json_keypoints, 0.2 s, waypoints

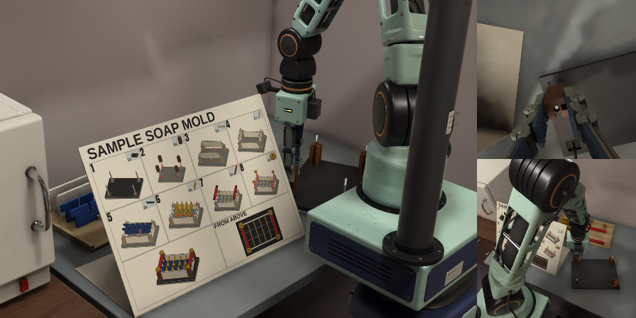R 368 -118 87, -1 1 -100, 38 -93 -1, 23. Base. Camera -543 996 796, 62 -65 -43, -71 -70 3
{"arm": {"points": [368.6, -118.5, 207.3, 359.6, -97.9, 87.4, 376.0, -137.9, 87.1]}, "base": [0.0, 0.0, 0.000]}

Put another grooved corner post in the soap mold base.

{"arm": {"points": [368.7, -117.5, 203.3, 361.7, -102.8, 83.3, 373.9, -133.0, 83.3]}, "base": [-0.8, 0.8, 0.000]}
